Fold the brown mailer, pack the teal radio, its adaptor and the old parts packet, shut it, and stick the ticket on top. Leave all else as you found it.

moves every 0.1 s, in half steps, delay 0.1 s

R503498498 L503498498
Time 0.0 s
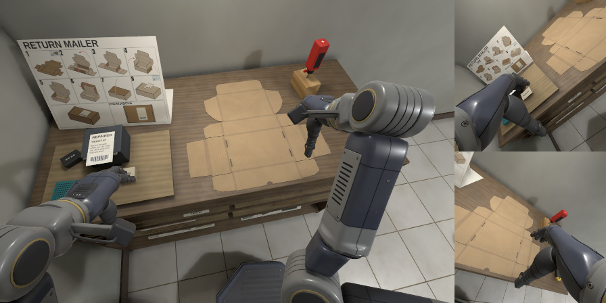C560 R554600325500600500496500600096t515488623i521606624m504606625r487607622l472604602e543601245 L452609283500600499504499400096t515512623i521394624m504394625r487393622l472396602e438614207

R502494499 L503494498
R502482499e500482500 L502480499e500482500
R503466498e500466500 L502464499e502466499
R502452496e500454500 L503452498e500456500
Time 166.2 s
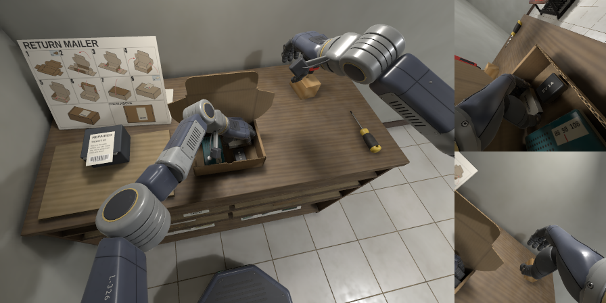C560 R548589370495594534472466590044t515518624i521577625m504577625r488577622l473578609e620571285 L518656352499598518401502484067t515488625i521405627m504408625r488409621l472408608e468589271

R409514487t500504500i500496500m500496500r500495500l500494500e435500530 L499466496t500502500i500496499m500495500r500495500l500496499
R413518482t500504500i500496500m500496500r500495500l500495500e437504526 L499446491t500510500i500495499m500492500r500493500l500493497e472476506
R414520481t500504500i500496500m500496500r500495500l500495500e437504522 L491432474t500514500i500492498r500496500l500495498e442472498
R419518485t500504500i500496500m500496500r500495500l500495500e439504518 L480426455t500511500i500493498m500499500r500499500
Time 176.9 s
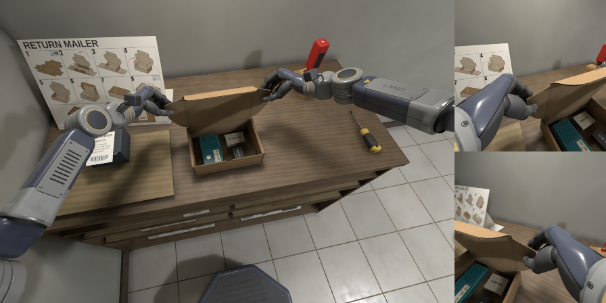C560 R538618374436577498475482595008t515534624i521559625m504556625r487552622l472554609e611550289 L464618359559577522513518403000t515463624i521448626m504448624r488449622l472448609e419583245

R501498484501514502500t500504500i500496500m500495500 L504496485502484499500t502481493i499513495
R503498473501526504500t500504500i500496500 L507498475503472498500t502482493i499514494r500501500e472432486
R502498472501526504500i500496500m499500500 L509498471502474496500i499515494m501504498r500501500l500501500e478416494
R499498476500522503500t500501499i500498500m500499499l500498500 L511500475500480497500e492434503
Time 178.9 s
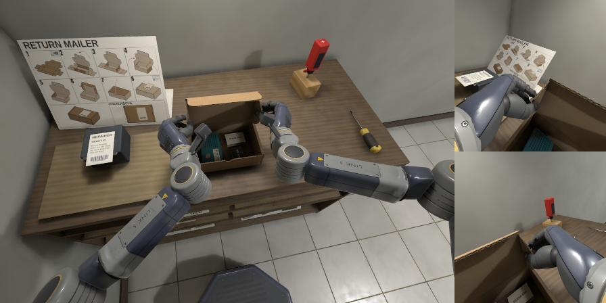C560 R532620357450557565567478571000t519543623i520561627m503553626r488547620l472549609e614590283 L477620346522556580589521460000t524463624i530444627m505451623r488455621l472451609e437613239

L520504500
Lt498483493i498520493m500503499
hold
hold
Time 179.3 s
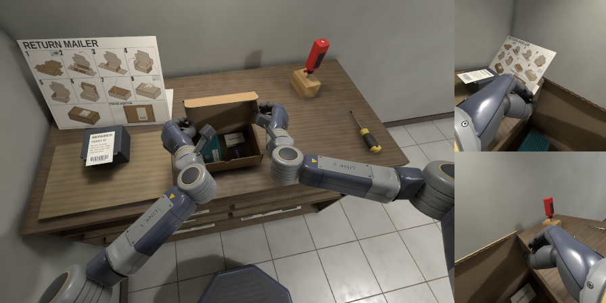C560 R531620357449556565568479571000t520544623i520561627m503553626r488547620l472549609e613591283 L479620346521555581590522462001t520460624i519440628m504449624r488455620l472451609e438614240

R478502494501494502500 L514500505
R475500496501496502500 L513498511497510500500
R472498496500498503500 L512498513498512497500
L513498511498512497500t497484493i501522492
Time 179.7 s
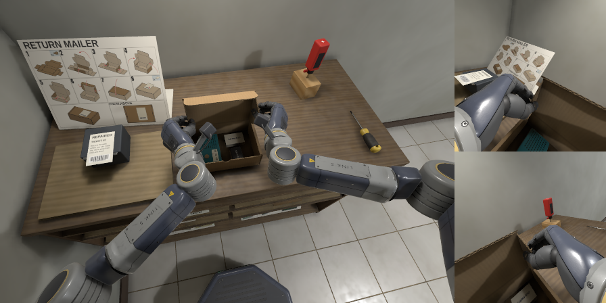C560 R530619357451556567569478569000t521544622i520561627m503553626r488547620l472549609e611591284 L479620348522556580589523460001t521460624i519440628m504449624r488455620l472451609e438613241

R478504484500496503500 L516504495499508498500
R483512473t496514494m501491496 L520512480e500508490
R482518466504494502500 L523520473503504498500t495485494i497521493m500503497e501514484
R484522467508494504500e497532485 L524522475506504498500
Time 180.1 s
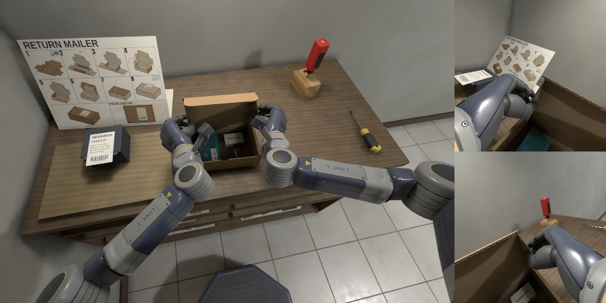C560 R530620355453555569571478567000t520544622i520562627m503554627r488547620l472549609e610592284 L478621346522555580589522460000t522459623i524439628m504450624r488455620l472451609e437613240

R483526470508494504500e497540480 L522524476507506500500
R484528472508494504500e496542478 L521526477508506501500
R486532473508494504500e495540476 L519528479510504500500
R484534475507494502500e495538476 L519530481509502499500
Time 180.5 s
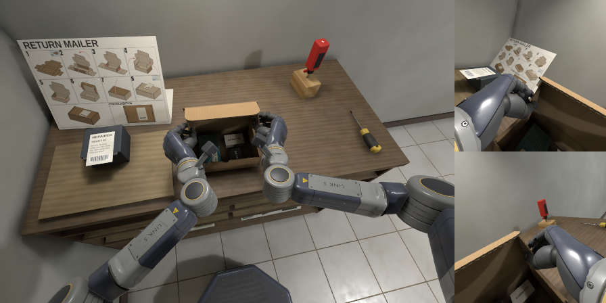C560 R531624350453547574573474563000t520544623i521562627m503554627r488547620l472549609e610602278 L480624341521547586589527464001t520459623i522438628m504449623r488455620l472451609e439619233

R485536476507494502500e492538476 L518532484507502500500
R485538479507496502500m502490494e492538476 L518534484506504501500t497486494i498523492m500503499
R486540481507496502500e489534475 L517536485506504501500
R485540483507494502500e491532474 L516538488507504500500
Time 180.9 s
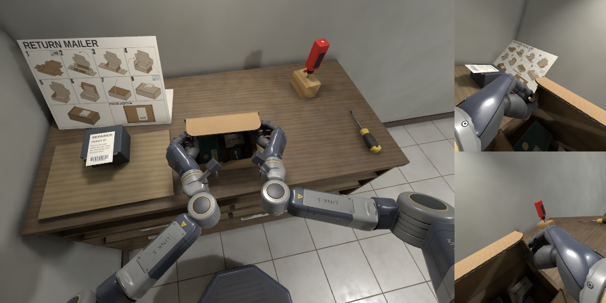C560 R531629346454540579575470559000t520544622i521562627m504555627r488547620l472549609e609610273 L481629337519540590590530468001t519460623i521438628m504449623r488455620l472451609e441622229

R485540486507494502500e489532475 L515538489507502500500m501501500
R485538486507494502500e489528478 L514536492506502501500
R486528491503494500500e493516488 L512524496t495485494i499523492m501501499
Lt496485494
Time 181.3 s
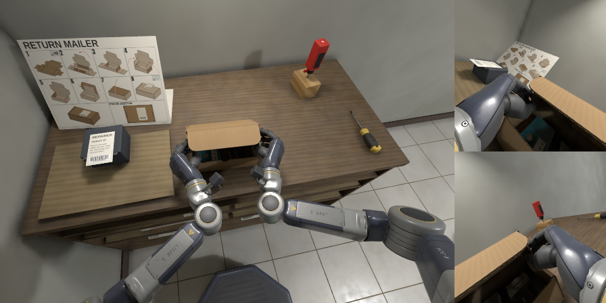C560 R531633344454534582576468556000t520544623i521562627m504555626r488547620l472549609e607615268 L482634336518534592590532471001t518460623i520438628m505450623r488455620l473451609e443625226

L512508499497504500500t497485494l495499500
hold
Lt499485494i500524492l494499500
Rt497513494m500488494
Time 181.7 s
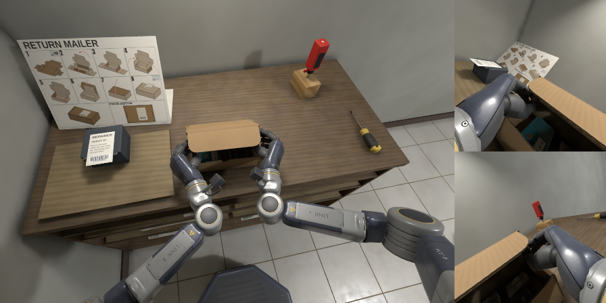C560 R531634344454534582576468556000t520544623i521562627m504555626r488547620l472549609e607615268 L482634336518534592590532471001t518460623i520438628m505449623r488455620l473450609e443625226

Rt497511495i499483494m500490495 Lt499487495i500522492m499501500r499499500l493499501
R485512496t497508497i499484495r500501500e495522476 L510508500t497490497i499520494m499499501l491499501
Rt496506498i499486496m501492496e490542453 Lt496493497i498519494r500499501l490499501
Rt496504499r500501501e486548443 Lt496495498i498518495m500498501r500499501l490499501
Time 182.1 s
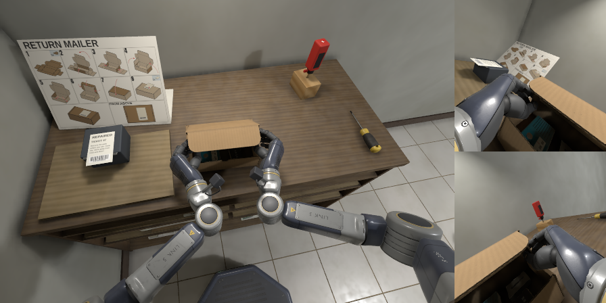C560 R531634344454534582576468556000t520543623i521562627m504554626r488548620l472549609e606620263 L482634336518534592590532471002t520460624i522437628m504450623r488454621l474449609e443625226

Rt496504499i499487496r500501501e482546441 Lt496495498l491500500
Rt497504499i499488497m501493497e476542441 Lt497495499i499517495l492500500
Rt497504499m501494497e472538441 Ll493501500
Rt498503499i500491498m500495498e469534444 Lt497494498
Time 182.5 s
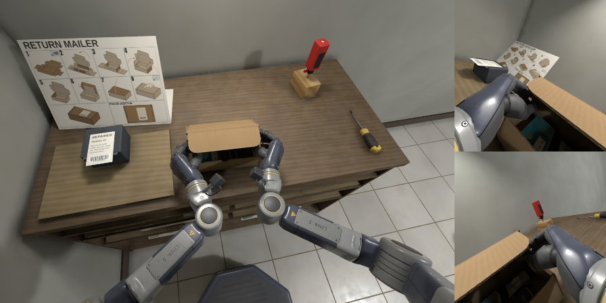C560 R531634344454535582576468557002t519541624i520561627m504554626r488549621l472549609e602629250 L482634336518534592590532471006t520464625i521438628m504448624r488454621l473449609e443625226

R490506497500496500500t499502499i500496499m500498499 L504506499l494501500
R493504498t500500499i500501500m500501500e489508485 L503504500500502500500
R496500498500498500500t500498500i500502500m500502500r500502500l500502500 L502504499501500502500i500515496m500499501
R499498498502500499500t500497500i500502499m500503500r500504500l500504500 L500504497
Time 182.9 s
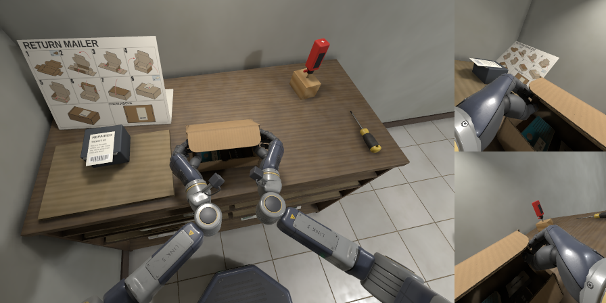C560 R531634344454534582576468556004t520540623i520564628m504555626r488549621l472549609e599632245 L482634336518534592590532471004t519463624i521440628m504448624r488454621l471449610e443625226

R498498497503500500500t500496501i500501499m500504500r500505500l499505500 L498502497t496495498l502502500
R498500494t498489500i500505498m500511499r500515500l499515500
R512500479t497481501i500513498m500523500r500524501l500522501 L502506496
R530498460499498498500t497475501i501519497m500523499r500526500l501523501e515512439
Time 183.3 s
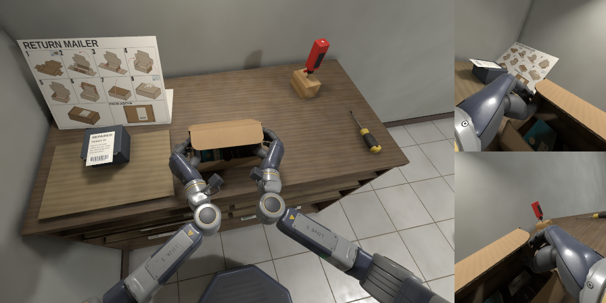C560 R532634344455533583577468555020t519532624i520571626m504564626r488561621l471561609e598632245 L481634336518533593590533471003t517462624i522441628m504447625r488454621l472450610e442625226

R546492459495494494500t497473500i501527496m500520499r500525500l501526499e539502444 L502506496497498500500
R559490469490490490500t498478500i500519499m500518499r500517501l500520497e560490461
R572488487483484480500i500507501r500514500l500514496e583472484
R580484504474478472500m500507500e605446512
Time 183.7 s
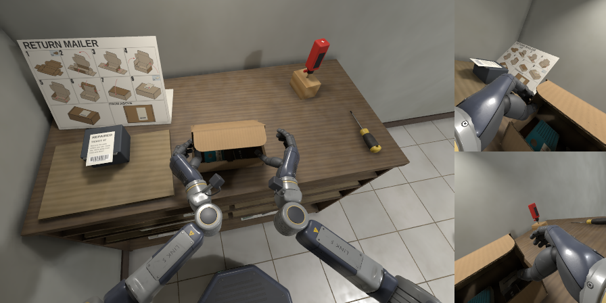C560 R545632336452543576570466563082t515500625i521599624m504594625r488592623l472592608e611631233 L481634336518534592590532471002t517462624i522443627m504447625r488454621l472451610e443625226

R566478509469472468500i500497501l500505498e609424544
R539472509468470466500e598408572
R510466510468470464500e576394598
R494464512467470462500e553380610
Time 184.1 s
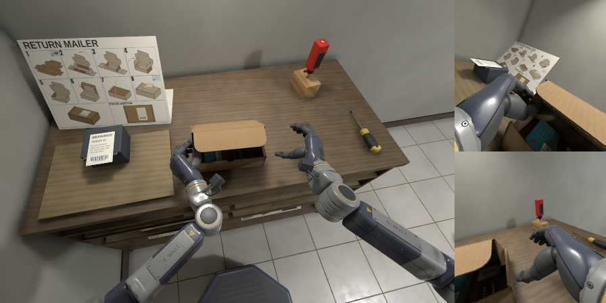C560 R554628337452567556549468581083t515498625i521596625m504596625r488596622l472597606e629617241 L481634336517534592590532471002t517462624i522444627m504447625r488454621l472451610e443625226

R487462512466468463500e532370608
R484462512467468465500e513362599
R484460512467470465500e495366588
R483458515467470465500
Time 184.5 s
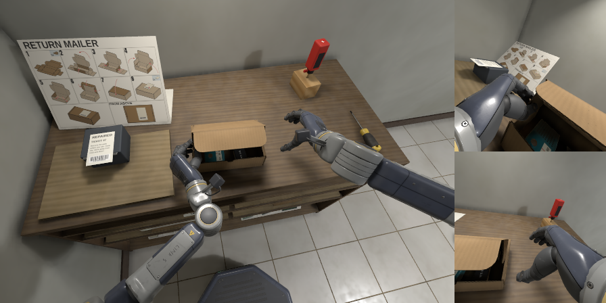C560 R552621339464589526520480596083t515498625i521596625m504596625r488596622l472597606e637590264 L481634336517534592590532471002t517463624i522444627m504447625r488454621l472451610e443625226

R482458516467470465500
R483458517468470464500
R481458519468470464500
R480460517467470465500
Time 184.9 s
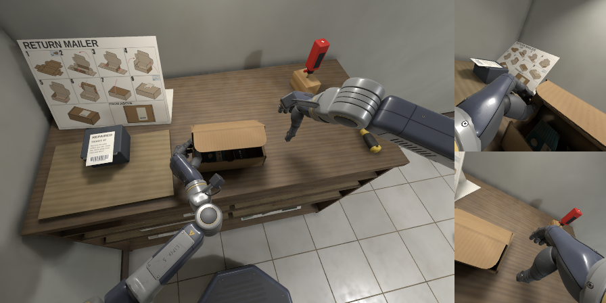C560 R549611343491599494493505600083t515498625i521596625m504596625r488596622l472597606e625562282 L481634336517534592590532471002t517463624i522444627m504447625r488454621l472451610e443625226

R483470510478478477500
R492486503490490490500
hold
hold
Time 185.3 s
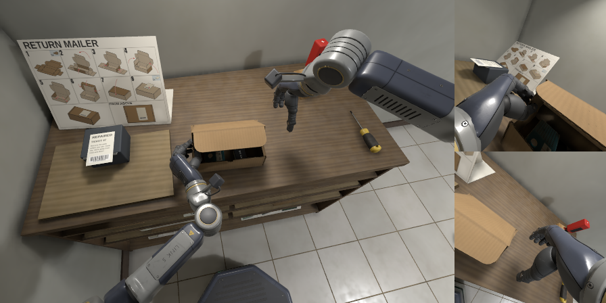C560 R547607344503598483484518597083t515498625i521596625m504596625r488596622l472597606e618558286 L481634336518534592590532471002t516463624i522444627m504447625r488454621l472451610e443625226

hold
hold
R460502490500502500500e469492515
R421502483498504501500
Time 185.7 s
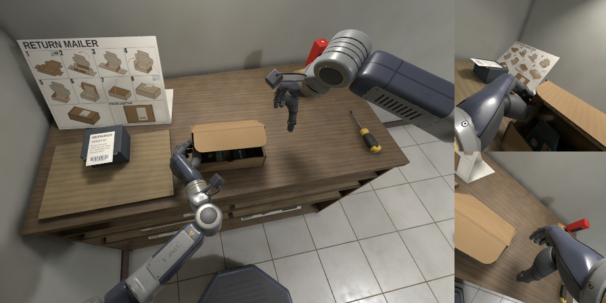C560 R547608344503598483485518597083t515498625i521596625m504596625r488596622l472597606e618558286 L481634336517534592590532471002t516463624i522444627m504447625r488454621l472451610e443625226

R403500482497504500500
R405502482497504500500
R415508483497504500500e423498524
R429514485499504498500e433500517
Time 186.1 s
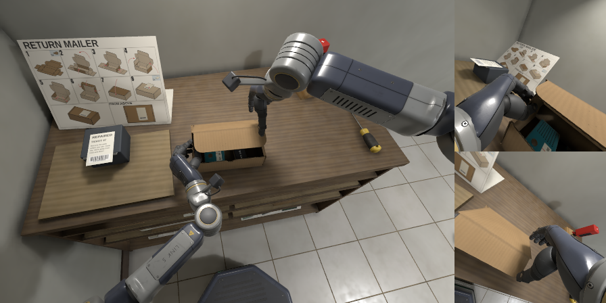C560 R526608340503598480487520597083t515498625i521596625m504596625r488596622l472597606e603557293 L481634336517534592590532471002t516463624i522444627m504447625r488454621l472451610e443626226

R451526487500504500500e455512510
R469538488e470518507
R484544492
R492546493
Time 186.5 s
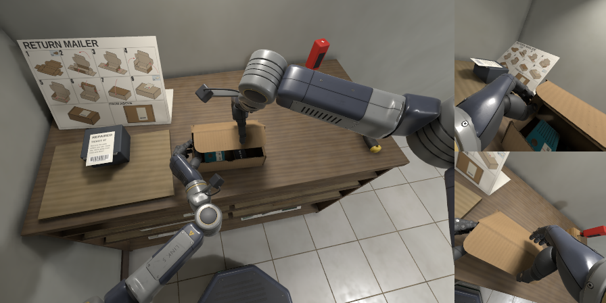C560 R516616338503598480489521597083t515498625i521596625m504596625r488596622l472597606e592560295 L481635336517534592590532471002t516463624i522444627m504447625r488454621l472451610e443625226

R498530494
hold
hold
hold
R502500499t500500499
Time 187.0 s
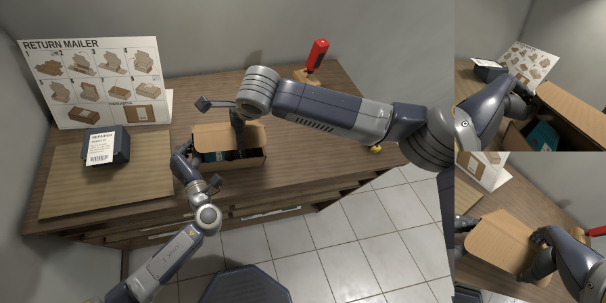C560 R515620338503598480489520597083t515498625i521596625m504596625r488596622l472597606e592562295 L481635336517534592590532471002t516463624i522444627m504447625r488454621l472451610e443625226

Rt500507499i500494500m500495500r500492500l500496502 Lt500489497i498512496m500501499
R500504500503500500500t500509500r500490500 Lt501481493i498515494m500503498r500501499
R500506500508500501500t500506500i500499500m501500500r500496500l500496502 Lt502480492i498516493m500503498
R500508497514500502500t500505500i500497500m500499500r500498500l500495502 Li499517494m500503499
R502508499518500501500t500508501i500495501m500498501 Lt501481493
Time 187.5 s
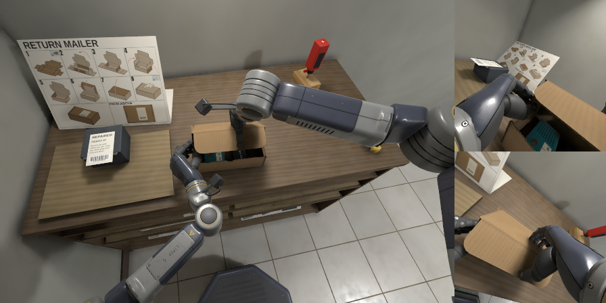C560 R515621338502599486489514598073t515505624i521592625m504594625r488589622l473591609e593562295 L482635336517534592590532471000t517461623i521444627m504450623r488455620l472451610e443625226

R500508500520500503500t500508500i500494500m500496500r500498500 Lt501482493i499517493
R500508500517500503500i500495500r500497500l500498500e509498499 Lt500481493i497516494
R502506499511500502500t501506500i500496500m500498500l500498500
R502504499507500500500t501507500i500495500m500497500r500496500l500497500
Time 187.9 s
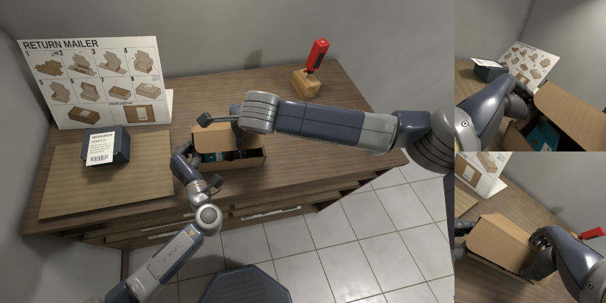C560 R515623339500600497489503599065t515509624i521588625m504590625r488586622l473587609e595562295 L481635336517534592590532471000t518461624i521445627m504451623r488455620l472451610e443625226

Ri500495500m500497500l500497500
Rt500507500m500497500r500497500 Li500517493
Ri500495501m500497500r500499500l500498500
hold
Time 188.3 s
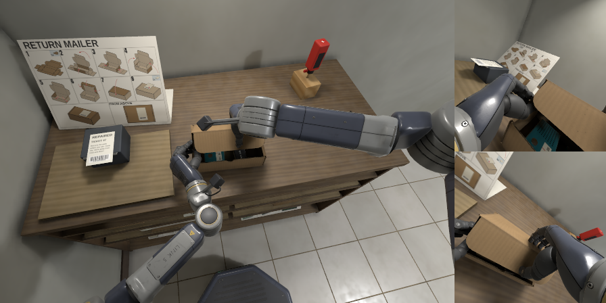C560 R515623339500600499489501599061t515511625i521586625m504588625r488584622l473584609e595562295 L481635336517534592590532471000t518461624i521445627m504451623r488455620l472451610e443625226

R500500497t500504500i500496500 Lt501481493i499516494
Rt500502500i500497500m500499500
Rt499501500i500498500 L502494499t498481492
hold
Rt499501500
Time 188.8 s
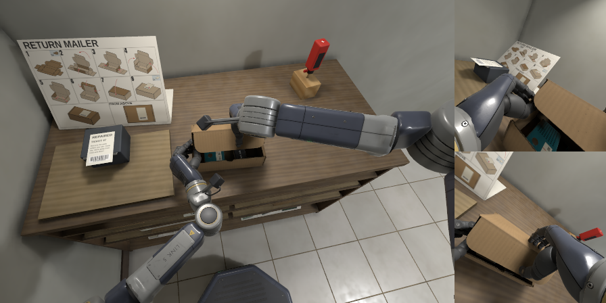C560 R515623339501600499489501599060t515511625i521586626m504587625r488584622l473583609e595562295 L481635336517535592590532471000t519461624i524445627m504451623r488455620l472451610e443625226

Ri500498500m500501500 L500496497t499482492i497515494
Rt500500499
Ri500499500 Lt499486495i497511496
Rm500499500 Lt500495499i499504499
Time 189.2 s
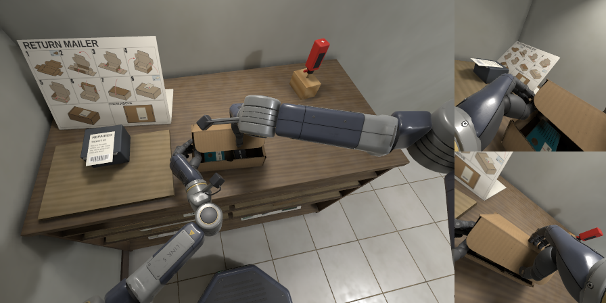C560 R515623339501600499489501599062t515510624i521586625m504588625r488584622l473583609e595562295 L481635336517535592590532471000t519461624i523445627m504451623r488455620l472451610e443625226

Rt500501501 Lt500501500i501499500m500499500r500499500l500499500
Lt500502500i501498500m500497500r500497500l500497500
Lt500502499i501496500m500496500r500496500l500496500
Lt500503500i500496500m500495501r500495500l500495500
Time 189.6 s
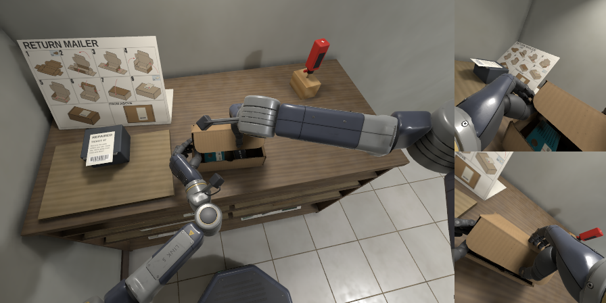C560 R515623339501600499489501599062t515510625i521586625m504587625r488584622l473583609e595562295 L481634336517534592590532471003t518464624i524442627m504449623r488453620l472449610e443625226

Lt499511500i499484499m500487501r500486501l499485500
Lt498518501i499482499m500481502r499475502l499477500
Lt498513500i498487498m500483501r500479501l500484500
Lt498507500i498496499m500489501l501490500
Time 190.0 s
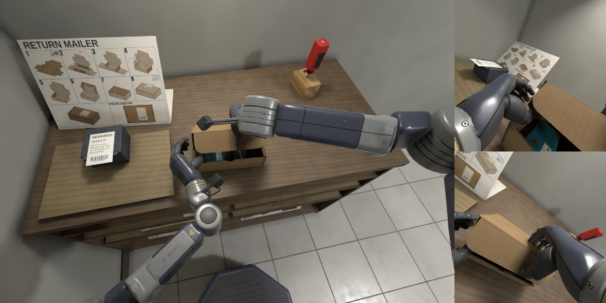C560 R515623339501600499489501599062t515510625i521586625m504587625r488584622l473583609e595562295 L481634336517534592590532471034t517478625i523426626m504433625r487433622l471429610e443625226

Lr500495500l501495499
hold
hold
hold
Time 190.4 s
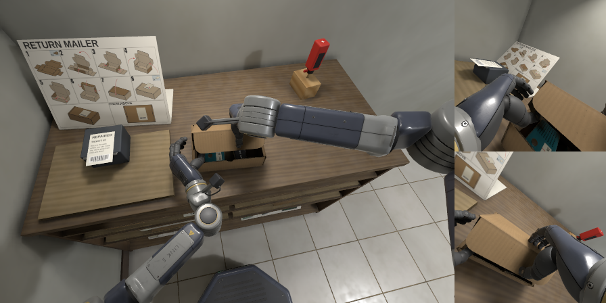C560 R515623339501600499489501599062t515510625i521586625m504587625r488584622l473583609e595562295 L481634336517534592590532471042t515482625i521425625m504425625r487425622l473422609e443625226

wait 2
L500500493
L492504466
L480504443501504502500e473502446
L448492446495518506500e419462443
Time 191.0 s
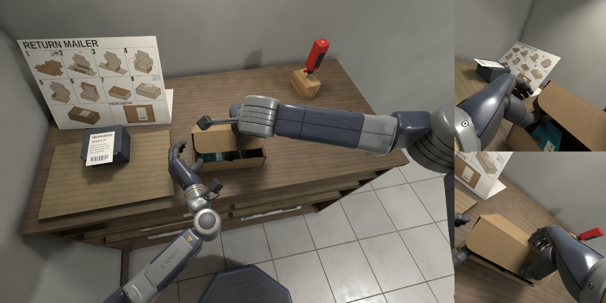C560 R515623339500600499489501599062t515510625i521586625m504587625r488584622l473583609e595562295 L480635331518535592590532471042t515482625i521425625m504425625r487425622l473422609e442626223

L423484462487530509500e391432436
L441492477489524508500e429450450
Le477482479
hold
